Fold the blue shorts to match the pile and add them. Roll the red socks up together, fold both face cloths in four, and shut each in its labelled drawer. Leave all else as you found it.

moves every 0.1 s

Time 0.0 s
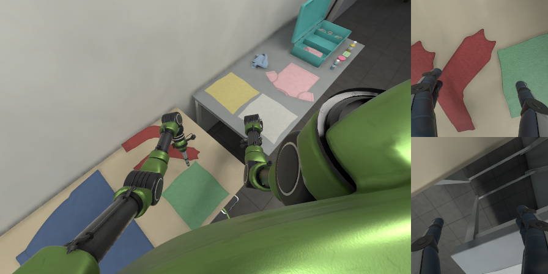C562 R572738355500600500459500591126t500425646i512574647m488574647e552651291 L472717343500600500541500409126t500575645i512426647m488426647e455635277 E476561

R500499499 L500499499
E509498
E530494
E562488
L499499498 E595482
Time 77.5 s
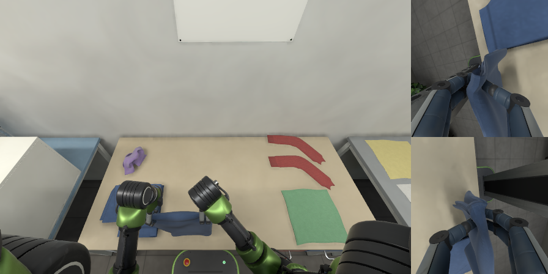C552 R502677292500595467500467405003t500492641i512512646m488512646e558657241 L451677290488594468532534588001t500508641i512490645m488490645e444652213 E500552

B488554500
B487558500
B487561499
B487563499
B486563500
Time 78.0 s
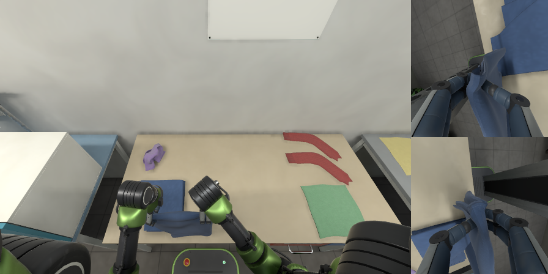C552 R503677292500595467500467405003t500492641i512512646m488512646e556657241 L452677290488594468532534588001t500508641i512490645m488490645e441652213 E500552

B486561500
B488557500
B489552500
B490545500
B492538500
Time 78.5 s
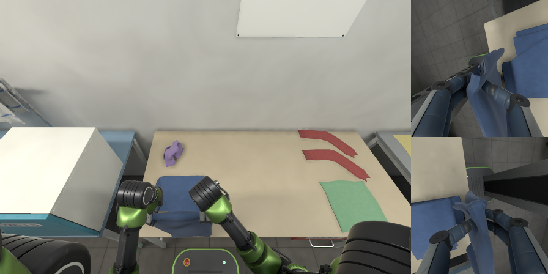C552 R504677292500595468499468405003t500492641i512512646m488512646e562657241 L453677290488594468532534588001t500508641i512490645m488490645e447652214 E500552

B494529500
B496519500
B498509500
hold
hold
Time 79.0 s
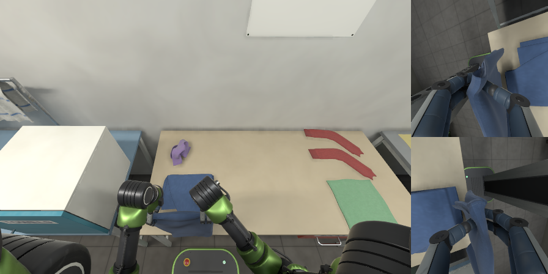C552 R504677292500595468500468405003t500492641i512512646m488512646e562657241 L453677290488594468532534588001t500508641i512490645m488490645e446652214 E500552

hold
hold
hold
hold
hold
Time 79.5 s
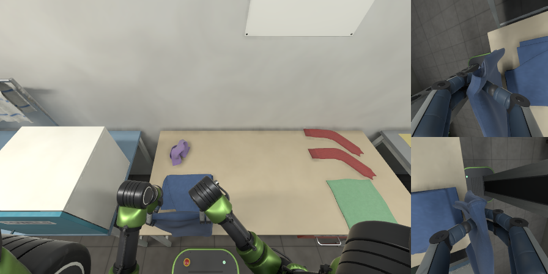C552 R503677292500595467500467405003t500492641i512512646m488512646e561657241 L452677290488594468532534588001t500508641i512490645m488490645e445652213 E500552

hold
hold
hold
hold
hold
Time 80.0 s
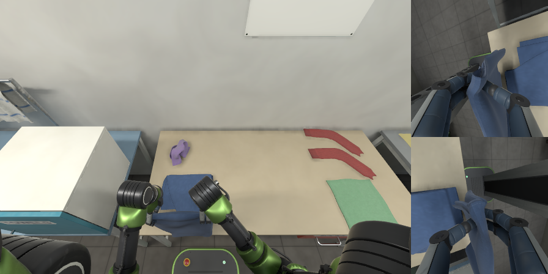C552 R503677292500595467500467405003t500492641i512512646m488512646e560657241 L452677290488594468532534588001t500508641i512490645m488490645e445652213 E500552

hold
hold
hold
hold
hold
hold
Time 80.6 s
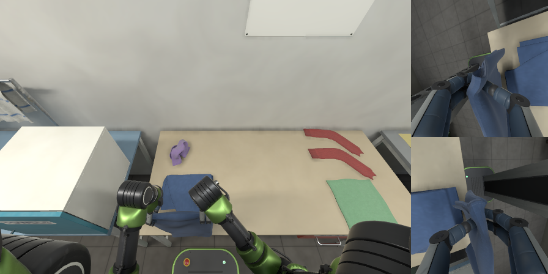C552 R503677292500595467500467405003t500492641i512512646m488512646e560657241 L452677290488594468532534588001t500508641i512490645m488490645e445652213 E500552

R504505501 L504505501
R507510503 L507510503
R507513507500499500500 L507513507
R505513510 L505513510
R503512513 L503512513
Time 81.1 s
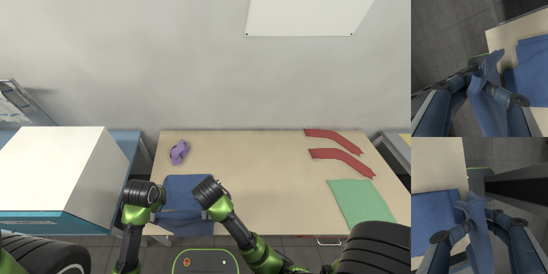C552 R505681294500594467500467406003t500492641i512512646m488512646e561657240 L454681293488594468532534588001t500508641i512490645m488490645e444653215 E500552

R502512515 L501512514
R501511515 L501512515
R501511515 L500511515
R501512514500500500500 L500512515500500500500
R501513514 L500513514
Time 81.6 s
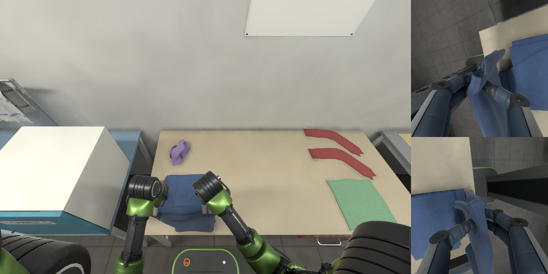C552 R505686300500594467500467406003t500492641i512512646m488512646e560657241 L454686298488594468532535588001t500508641i512490645m488490645e445654219 E500552

R500514514499500500500 L501514514
R500514515499499500500 L501514514499500500500
R500514515499499500500 L500514514
R501515515499499500500 L500514515
R501514514499499500500 L500514514
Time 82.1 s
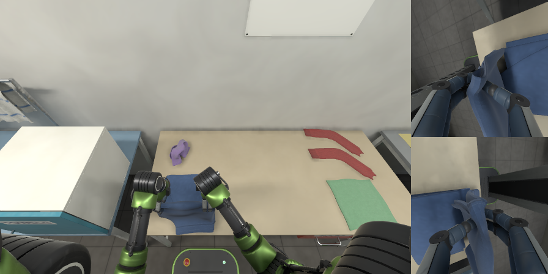C552 R505692306501594465501465406003t500492641i512512646m488512646e557657244 L454692305488593466532536588001t500508641i512490645m488490645e446655224 E500552

R501514514499499500500 L500514514
R501513514499499500500 L500513515499499501500
R501512515499500500500 L500512515
R500510516499500500500 L500510516
R500509517499500500500 L500510516499499500500
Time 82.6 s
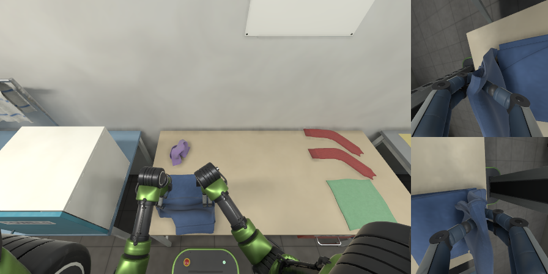C552 R505697312501593464502464407003t500492641i512512646m488512646e555657248 L454697311488593465531537588001t500508641i512490645m488490645e447656230 E500552

R501509516498500500500 L500509516
R501509516 L501509516499499501500
R501509516 L501509516
R501510516499500500500 L501509516499500501500
R500511515 L500511515498500500500
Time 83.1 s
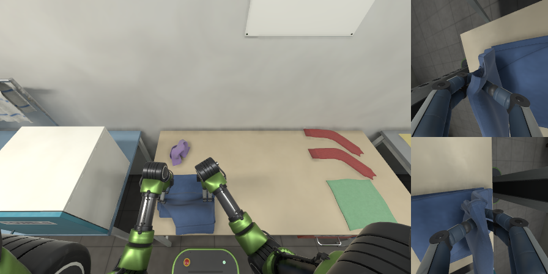C552 R505701319501592461501461408003t500492641i512512646m488512646e552656253 L454702318487592463530539587001t500508641i512490645m488490645e448657237 E500552

R500513515498500500500 L500512515
R500514515 L500514515499499501500
R501514516498500500500 L500514515499499501500
R501514515 L500514515
R501514516499500500500 L501514515499500501500
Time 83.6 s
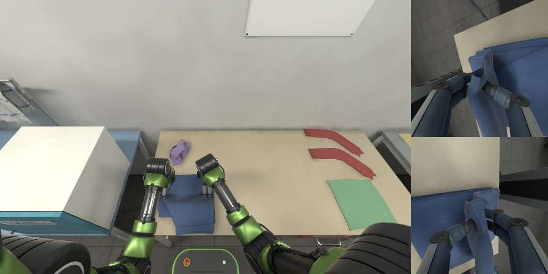C552 R505707325501591459501459409003t500492641i512512646m488512646e549655258 L454707323487591461529541586001t500508641i512490645m488490645e448657244 E500552

R501514515499500500500 L501514515498500501500
R501514515499500501500 L501514516
R501514515498500501500 L500514515
R501515515 L500514515499499500500
R500514515499500500500 L500514515499499500500
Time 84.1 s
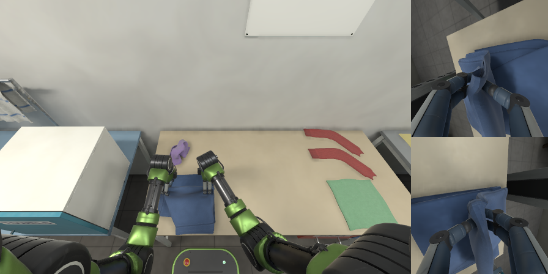C552 R506713332501590456501456410003t500492641i512512646m488512646e547654264 L454713330486590459528543585001t500508641i512490645m488490645e449657251 E500552

R500514515499500500500 L500514515498499501500
R500514515499500500500 L500515515
R501515515499500500500 L500514516
R501514516499500500500 L500514516499500500500i500519491
R501514516499500500500 L500514516499499500500
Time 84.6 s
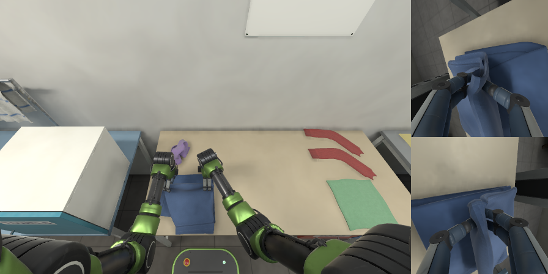C552 R505719338501589455501455411003t500492641i512512646m488512646e544652270 L454719337486589456528546585001t500508641i512490645m488490645e450656259 E500552

R501514516499500500500 L500514516
R501514516 L500514516499499501500t500480489
R500514517499500500500i500480490 L500514517
R500514517 L501514516
R501514517499500500500 L501514516
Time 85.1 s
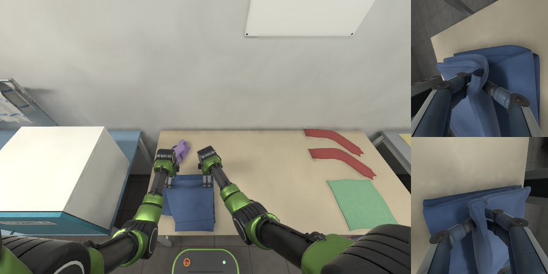C552 R505726345501588453501453412003t500492641i512512646m488513646e541648279 L454726344486588455526547584001t500508641i512490645m488490645e451653268 E500552

R501514516 L501514517499499500500
R501513516499499500500 L500514516
R501513516 L500513516
R501509512 L500509511
hold
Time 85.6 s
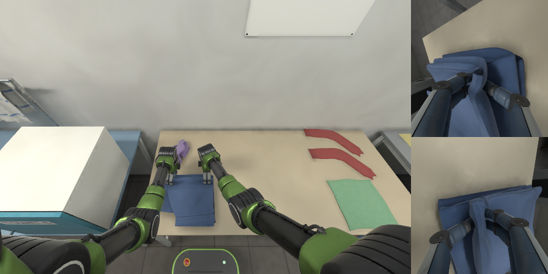C552 R505730351501587451502451413004t500492642i512513646m488513646e538642289 L454731350486587453526549584001t500508641i512490645m488490645e451650277 E500552

hold
hold
hold
hold
hold
R501500501 L501498501
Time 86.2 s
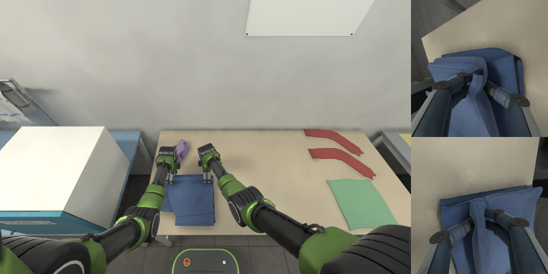C552 R505731352501587451502451413004t500492642i512513646m488513646e537641290 L454731350486587453526548584001t500508641i512490645m488490645e451650279 E500552

R502498502 L501496502500500501500
R502497503501501500500 L501495503
R503496504 L501494504
R502496505 L501495504
R502497505501500501500 L501496505
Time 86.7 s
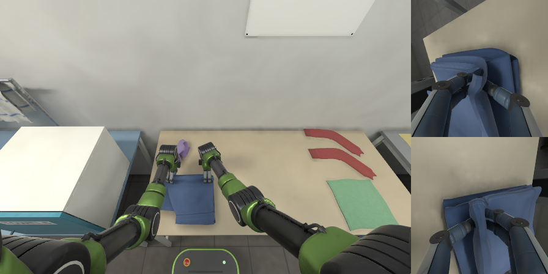C552 R506729353501587451501451413003t500492642i512513646m488513646e538641290 L455729352486587453525549584001t500508641i512490645m488490645e451649279 E500552

R502498506 L501498505
R502498506 L501499506
R502498506 L501499506
R501499505 L501499505
R501499504 L501499504
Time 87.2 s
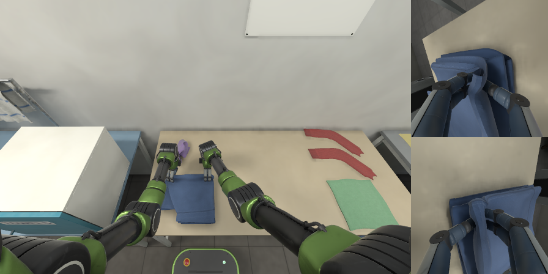C552 R506729356500588452502452412003t500492642i512513646m488513646e537640292 L455729354486587453525549584001t500508641i512490645m488490645e452648282 E500552

hold
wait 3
Rt500517491i500482492m500481491 Lt500483491i500516492m500516493
Rt500502498i500495497m500495496 L500499499t500498498i500502497m500502498
Rt500484503i500510500m500510500 Lt500515503i500487501m500487501
Rt500478504i500516501m500516501 Lt500521504i500482502m500482502
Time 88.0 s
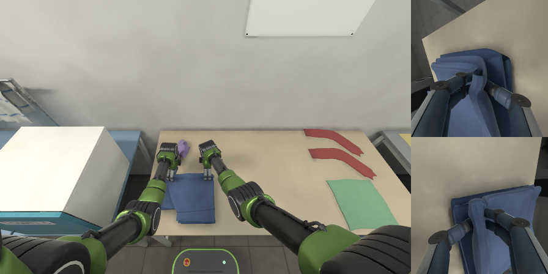C552 R506729356500588452502452412009t500488642i512515645m488515645e537639293 L455729355486587453525549584008t500512642i512487645m488487645e452648282 E500552

Rt500478503i500517501m500517501 Lt500522504i500481502m500481502
Rt500488502i500510501m500510501 Lt500512502i500490501m500490501
Ri500503500m500503500 Lt500504500
hold
R500500498t500496501 L501499499t500499500
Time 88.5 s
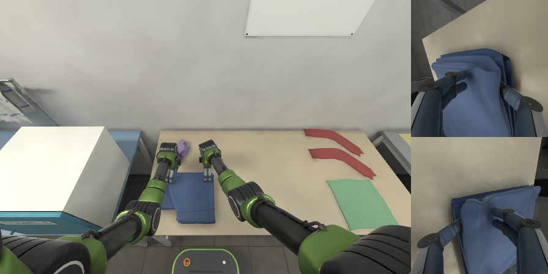C552 R506729356500588452502452412041t500471645i512529646m488530647e537639293 L455729355486587453525549584043t500531646i512471647m488471647e452648283 E500552

hold
Rt500495500
R500499498 L500498499
hold
Rt500495501 L500498499
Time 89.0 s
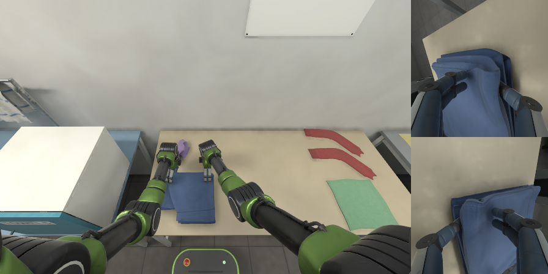C552 R506729356500588452502452412043t500469645i512529646m488529647e537639293 L455728354486587453525549584043t500530646i512471647m488471647e452648282 E500552

R500499498
hold
R500499498 L500498499
Rt500497501
R500498498
hold
Rt500498501 L501498499
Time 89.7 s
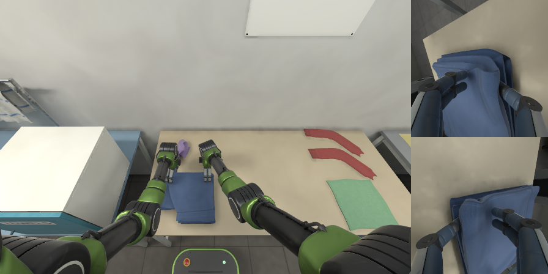C552 R506728356500588452502452412044t500468646i512529646m488529647e537640292 L455728354486587453525549584043t500530646i512471647m488471647e452648282 E500552

hold
R503499499t500496500i500503500m500503500 L498498499501501500500t500503500i500497500m500497500
R508498500501500500500 L492498501502501500500
R513498501502500500500t500496500m500502500 L487498502502501500500
R516498502503500500500t500497500 L484498504503501499500
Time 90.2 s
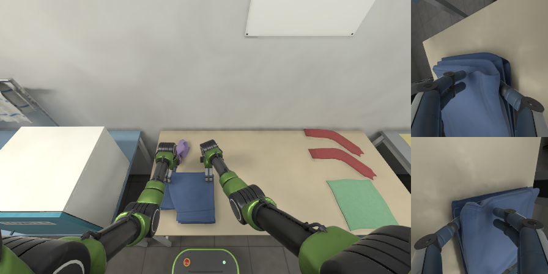C552 R508728356500588453502453412050t500465646i512532646m488532647e539641291 L452728355485588455526547584048t500533646i512468647m488468647e451649281 E500552

R517498502 L483498504503502499500
R518498502502500499500 L483498504503502499500
R517498502502500499500t500502499 L483498504
R517498502503500500500 L483498504502502499500
R517498502503500500500t500503500 L484498504503502499500
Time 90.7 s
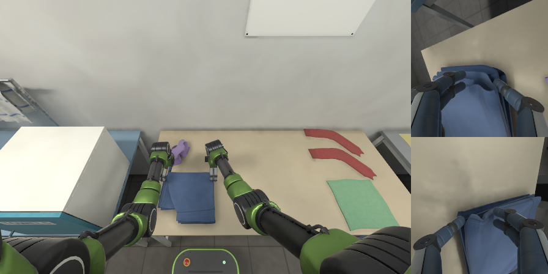C552 R515727358501590456501456410049t500466645i512532646m488532647e542643288 L446727357486590458529544585048t500533646i512468647m488468647e449649281 E500552

R517498502503500500500 L483498504
R517498502 L484498504503501500500
R517498502502500500500 L483498504503502499500
R516493502505502500500t500494500i500506500m500506500 L485493504505503498500t500506500i500494500m500494500
R514486500509505499500 L489485503508506497500
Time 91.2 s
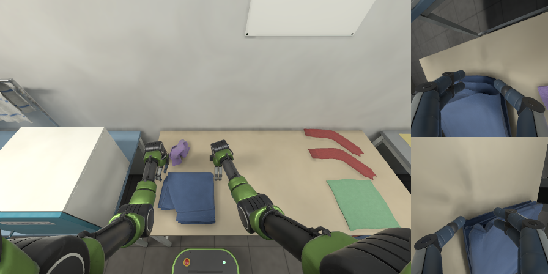C552 R521726359501591459501459409050t500466646i512533646m488533647e545645285 L440727359486592462531540586050t500534646i512467647m488467647e446649280 E500552

R512478498512508499500 L492477501511508496500
R511473496513510499500 L495472500512510495500
R510471496514511499500 L496471500513510494500
R510471496514511499500m500501500 L495471501513510494500
R508476497512510499500 L496476501511509495500
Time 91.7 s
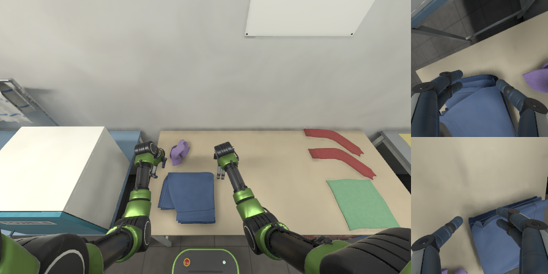C552 R526716359497598478487478403059t500461646i512538646m488537647e549652272 L437716361490598481546522586059t500539646i512462647m488462647e445653271 E500552

R506484498
L499492500
hold
hold
hold
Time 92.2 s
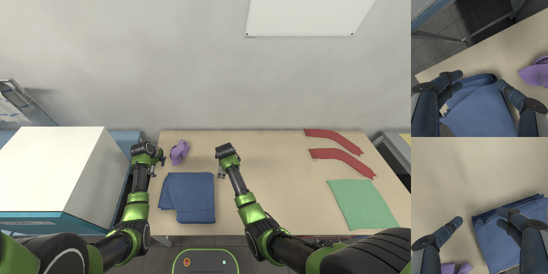C552 R527713359497598483483483403059t500461646i512538646m488538647e551653268 L436713361491598485549517585059t500539646i512462647m488462647e445653268 E500552

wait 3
R501500499 L501500498
hold
hold
L501499499
hold
hold
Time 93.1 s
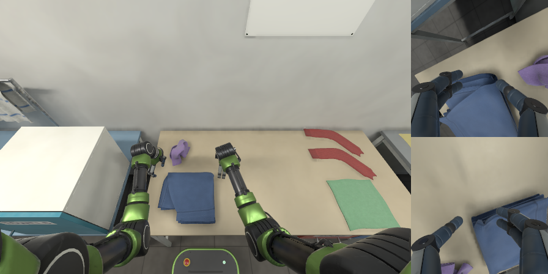C552 R527713359497598483483482403059t500461646i512538646m488538647e551653268 L436713361491598485549517585059t500539646i512462647m488462647e445653268 E500552

B503500500
B511500500
B523499500
R500501503500500500500 B534499499
B542499499
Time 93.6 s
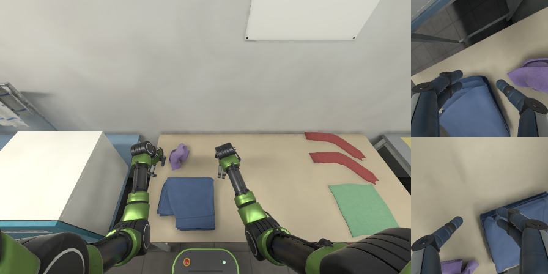C552 R527713360497599483483483403059t500461646i512538646m488538647e551653268 L436713362491599486549517585059t500539646i512462647m488462647e445653268 E500552

B547500499
B548500500
B545500500
B539499499
B530499499
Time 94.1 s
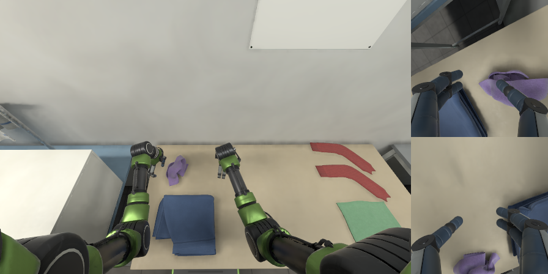C552 R527713358497598483483483403059t500461646i512538646m488538647e551653265 L437713360491598485549517585059t500539646i512462647m488462647e445653264 E500552

B518500500
B507500500
R500498496
hold
hold
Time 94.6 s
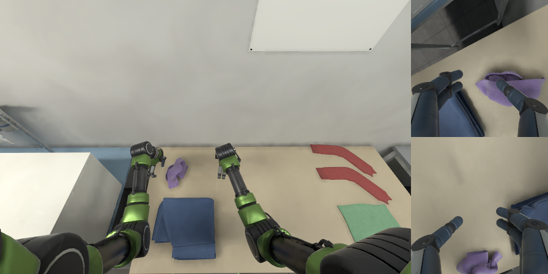C552 R527713358497599483483483403059t500461646i512538646m488538647e551653268 L436713360491599486549517585059t500539646i512462647m488462647e445654268 E500552

hold
hold
hold
hold
hold
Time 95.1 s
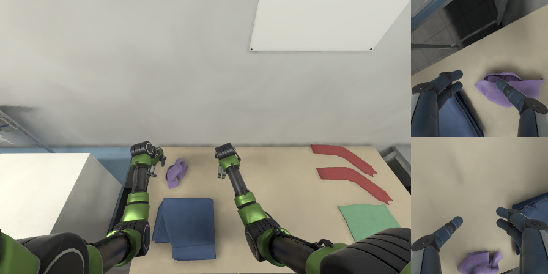C552 R527713358497598483483483403059t500461646i512538646m488538647e551653268 L436713361491598485549517585059t500539646i512462647m488462647e445653267 E500552

hold
R500499499
R500499500e500505502 L500499500e500505502
Re500510502 Le500510502
Re500515502 L500498500e500515502
